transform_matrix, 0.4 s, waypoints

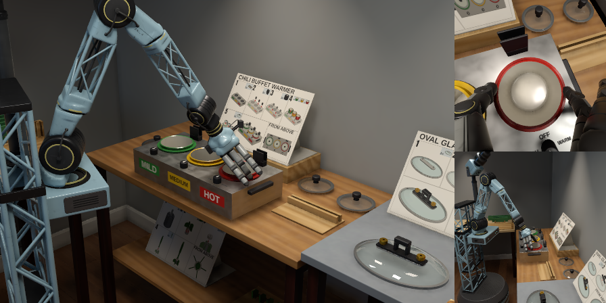R 669 -86 137, 52 -2 -85, -5 -100 0, 130, tips 0 -78 176, 30 126 156, 0 76 179, -30 126 156. Base. Camera -287 -1910 1066, 41 82 -39, 90 -44 0
matrix: 0.851 -0.047 0.522 0.669 -0.041 -0.999 -0.022 -0.086 0.523 -0.003 -0.852 0.137; gripper: 0.130; thumb: 0.000 -0.078 0.176; index: 0.030 0.126 0.156; middle: 0.000 0.076 0.179; ring: -0.030 0.126 0.156
base: 0.000 0.000 0.000

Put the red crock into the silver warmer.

matrix: 0.846 -0.040 0.531 0.668 -0.030 -0.999 -0.027 -0.086 0.532 0.007 -0.847 0.138; gripper: 0.137; thumb: 0.000 -0.083 0.176; middle: 0.000 0.080 0.179
base: 0.001 0.000 0.000
